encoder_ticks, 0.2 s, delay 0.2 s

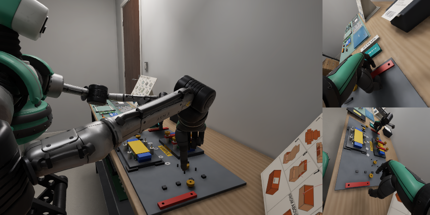R joints 54 79 -41 106 108 -68 -40, 464 -302 147, 2 1 -100, 49 87 1, 37, tips 15 11 124, 15 82 125, 6 44 74, -10 41 66, -22 39 59. L joints 75 19 -67 50 31 -103 112, 635 267 18, 0 0 -100, -3 -100 0, 16, tips 17 -25 106, 17 -69 108, 6 -43 74, -10 -40 66, -22 -40 60. Torso joints 251. Base. Camera 212 -714 400, 40 89 -23, 91 -41 1
2665,2950,1577,3259,3275,1274,1593,37,15,11,124,15,82,125,6,44,74,-10,41,66,-22,39,59,2904,2264,1282,2618,2397,871,3324,16,17,-25,106,17,-69,108,6,-43,74,-10,-40,66,-22,-40,60,251,0,0,2048

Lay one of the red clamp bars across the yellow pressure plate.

2665,2950,1577,3260,3274,1275,1594,37,15,11,124,15,82,125,6,44,74,-10,41,66,-22,39,60,2894,2262,1280,2609,2392,887,3323,16,17,-25,106,17,-70,108,6,-43,74,-10,-40,66,-21,-40,60,251,0,0,2048
